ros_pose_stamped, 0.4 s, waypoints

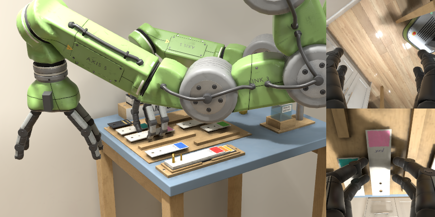R 533 -53 864, -1 0 -100, -91 40 1, 43, tips 18 -30 146, 18 30 146, -18 30 147, -18 -30 147. L 442 350 987, 6 -6 -100, -83 -56 -2, 126, tips 18 74 147, 18 -74 147, -18 -74 147, -18 74 147. Base. Camera -223 914 1368, 56 -76 -34, -81 -58 -3
right_pose: {position: {x: 0.5328, y: -0.0535, z: 0.8642}, orientation: {x: 0.546, y: -0.838, z: -0.001, w: 0.003}}
right_gripper: {position: 0.0434}
right_thumb: {thumb_x: 0.0184, thumb_y: -0.0295, thumb_z: 0.1462}
right_index: {index_x: 0.0184, index_y: 0.0299, index_z: 0.1465}
right_middle: {middle_x: -0.0184, middle_y: 0.0297, middle_z: 0.1466}
right_ring: {ring_x: -0.0184, ring_y: -0.0298, ring_z: 0.1468}
left_pose: {position: {x: 0.4424, y: 0.3504, z: 0.9871}, orientation: {x: 0.884, y: -0.466, z: 0.040, w: 0.011}}
left_gripper: {position: 0.1261}
left_thumb: {thumb_x: 0.0184, thumb_y: 0.0740, thumb_z: 0.1466}
left_index: {index_x: 0.0184, index_y: -0.0741, index_z: 0.1465}
left_middle: {middle_x: -0.0184, middle_y: -0.0741, middle_z: 0.1465}
left_ring: {ring_x: -0.0184, ring_y: 0.0741, ring_z: 0.1465}
base: {forward: 0.0000, left: 0.0000, turn_left: 0.000}

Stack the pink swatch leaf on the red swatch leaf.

right_pose: {position: {x: 0.5330, y: -0.0533, z: 0.8606}, orientation: {x: 0.541, y: -0.841, z: -0.001, w: 0.000}}
right_gripper: {position: 0.0424}
right_thumb: {thumb_x: 0.0184, thumb_y: -0.0275, thumb_z: 0.1462}
right_index: {index_x: 0.0184, index_y: 0.0280, index_z: 0.1465}
right_middle: {middle_x: -0.0184, middle_y: 0.0278, middle_z: 0.1466}
right_ring: {ring_x: -0.0184, ring_y: -0.0279, ring_z: 0.1468}
left_pose: {position: {x: 0.4422, y: 0.3503, z: 0.9868}, orientation: {x: 0.884, y: -0.466, z: 0.041, w: 0.010}}
base: {forward: 0.0009, left: 0.0002, turn_left: 0.001}
